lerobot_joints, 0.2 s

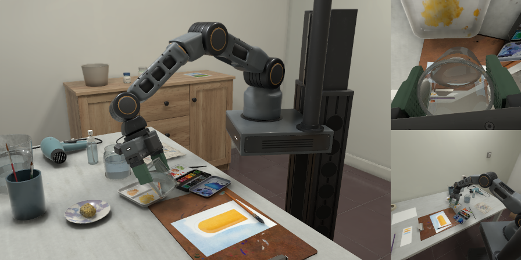R joints -37 59 66 28 67 -123, 455 401 84, -38 26 -89, -56 -83 0, 67. Torso joints 469. Camera 417 1233 469, -8 -95 -31, -100 9 0
{"j1.pos": -37.1, "j2.pos": 59.0, "j3.pos": 65.7, "j4.pos": 28.1, "j5.pos": 67.1, "j6.pos": -122.6, "grip.pos": 71, "t1.pos": 468.9}

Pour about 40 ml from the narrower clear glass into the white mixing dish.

{"j1.pos": -37.0, "j2.pos": 58.8, "j3.pos": 65.9, "j4.pos": 28.1, "j5.pos": 67.1, "j6.pos": -122.7, "grip.pos": 66, "t1.pos": 469.0}
